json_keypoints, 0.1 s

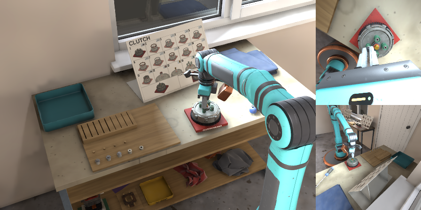R 580 -250 104, 0 0 -100, 51 -86 1, 9. Camera -161 671 1103, 57 -50 -65, -68 -74 -2
{"arm": {"points": [579.1, -249.9, 224.1, 572.2, -238.1, 104.1, 586.9, -262.7, 104.2]}}

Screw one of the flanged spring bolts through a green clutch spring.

{"arm": {"points": [580.0, -250.5, 223.9, 580.5, -240.5, 103.9, 579.2, -260.5, 103.9]}}
